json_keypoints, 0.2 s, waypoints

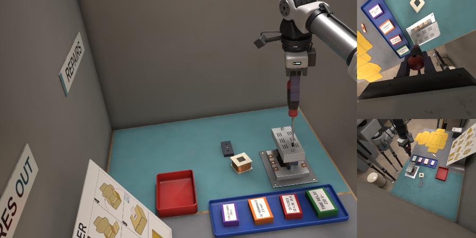R 566 -32 282, 0 0 -100, -25 -97 0, 31. Base. Camera 846 821 785, 2 -85 -53, -99 6 -13
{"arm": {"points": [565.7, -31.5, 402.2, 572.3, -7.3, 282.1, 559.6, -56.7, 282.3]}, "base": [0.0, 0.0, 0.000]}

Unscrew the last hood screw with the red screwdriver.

{"arm": {"points": [565.0, -26.5, 402.3, 575.1, -9.1, 282.2, 554.8, -45.6, 282.4]}, "base": [-0.1, -0.1, 0.000]}
